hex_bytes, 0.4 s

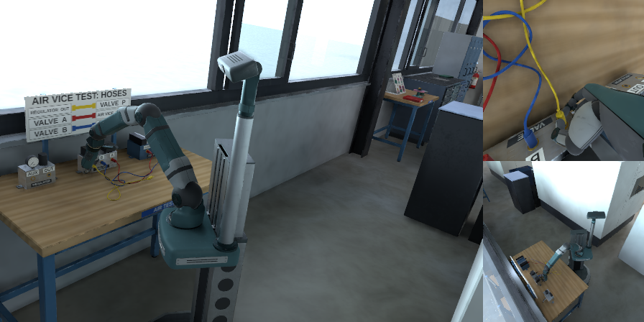R -604 819 1759, -12 61 78, -42 69 -60, 3, tips 19 33 107, 19 58 108, 6 45 63. Base. Camera 861, 5 36 93, 99 -15 0

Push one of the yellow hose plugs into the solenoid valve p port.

7B07EE83A800800800FFF800800800800800800800800800800800800
